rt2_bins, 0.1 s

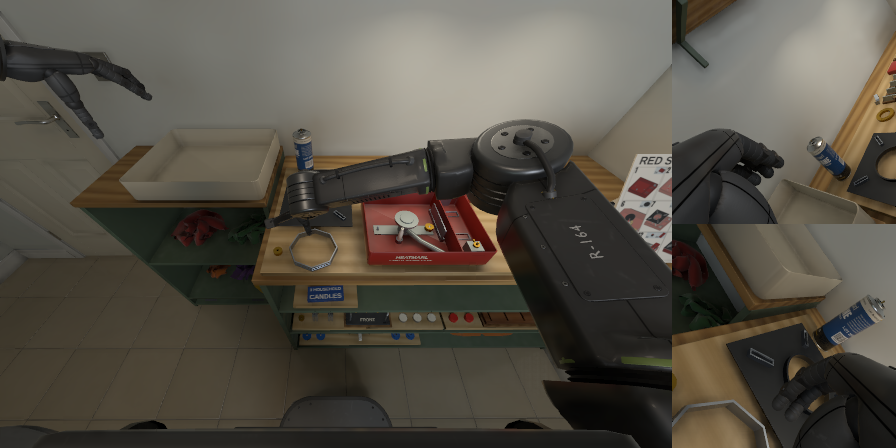R 521 78 129, 2 -9 -100, 95 33 -1, 40, tips 13 13 105, 20 66 106, 5 66 105, -8 34 55, -18 33 50. L 523 362 407, 26 -16 -95, -81 50 -31, 81, tips 13 10 103, 18 -89 104, 3 -90 105, -11 -90 102, -24 -88 86. Base. Head 0 48. Camera 133 2 562, 67 0 -74, 0 -100 0

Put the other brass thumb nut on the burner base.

0 126 143 120 129 128 136 129 128 128 128 128 128 128 128 128 128 128 128 128 128 128 128 128 128 128 128 128 128 0 128 128 128 128 128 128 128 128 128 128 128 128 128 128 128 128 128 128 128 128
